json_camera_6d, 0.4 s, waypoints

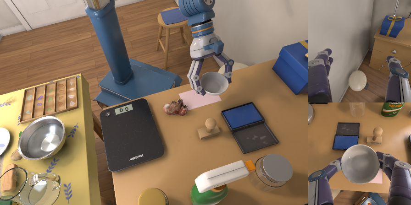R 179 -54 570, 30 89 35, -93 36 -11, 74, tips 0 -46 146, 12 44 146, -12 47 146. L 424 -552 767, 67 74 5, -72 66 -22, 126, tips 0 75 145, 12 -74 147, -12 -74 147. Camera 556, -11 -56 -82
{"right": {"position": [0.179, -0.054, 0.570], "rotation": [0.227, 0.290, -0.930, -0.927, 0.358, -0.114], "gripper": 0.074, "thumb": [0.000, -0.046, 0.146], "index": [0.012, 0.044, 0.146], "middle": [-0.012, 0.047, 0.146]}, "left": {"position": [0.424, -0.552, 0.767], "rotation": [0.197, -0.106, -0.975, -0.718, 0.662, -0.217], "gripper": 0.126, "thumb": [0.000, 0.075, 0.145], "index": [0.012, -0.074, 0.147], "middle": [-0.012, -0.074, 0.147]}}

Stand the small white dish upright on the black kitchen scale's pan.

{"right": {"position": [0.035, 0.009, 0.547], "rotation": [-0.074, 0.351, -0.934, -0.993, 0.057, 0.100], "gripper": 0.060, "thumb": [0.000, -0.036, 0.145], "index": [0.012, 0.037, 0.146], "middle": [-0.012, 0.036, 0.146]}, "left": {"position": [0.423, -0.552, 0.766], "rotation": [0.196, -0.107, -0.975, -0.716, 0.663, -0.217], "gripper": 0.126, "thumb": [0.000, 0.075, 0.145], "index": [0.012, -0.074, 0.147], "middle": [-0.012, -0.074, 0.147]}}
